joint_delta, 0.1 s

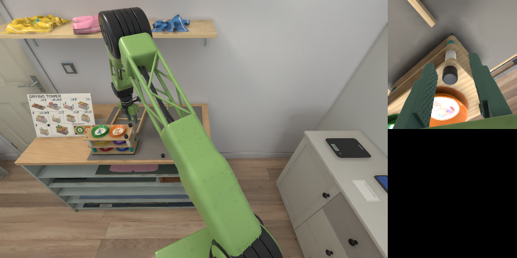R joints -12 52 90 0 37 61, 932 185 181, 0 0 -100, -75 -66 0, 42. Torso joints 816. Base. Camera 15 163 921, 66 -28 -69, -39 -92 0

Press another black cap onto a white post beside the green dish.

R527511491500497408500 B500500500
